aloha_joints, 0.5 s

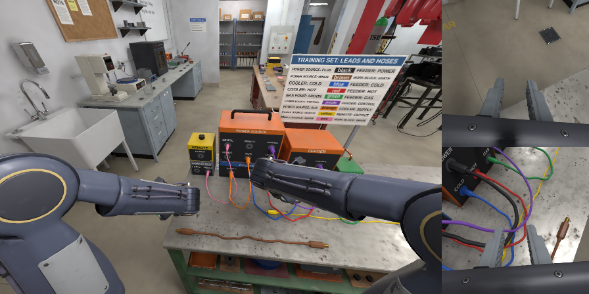R joints -39 22 -13 109 -63 72 115, 457 -213 215, 36 -60 -71, -86 -51 1, 29. L joints -22 20 -2 127 -77 65 132, 408 266 141, 36 61 -70, 86 -51 0, 28. Torso joints 511. Base. Camera 59 9 691, 80 8 -59, 10 -100 0
[-0.375, 0.342, -0.027, 2.224, -1.350, 1.140, 2.309, 0.26, -0.679, 0.381, -0.223, 1.911, -1.094, 1.253, 2.012, 0.26, 0.511, 0.000, 0.000, 0.000]

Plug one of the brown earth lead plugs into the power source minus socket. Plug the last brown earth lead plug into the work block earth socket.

[-0.499, 0.570, 0.010, 2.026, -1.028, 1.391, 2.579, 0.28, -0.561, 0.412, -0.353, 2.059, -1.086, 1.207, 2.318, 0.26, 0.511, 0.000, 0.000, 0.000]
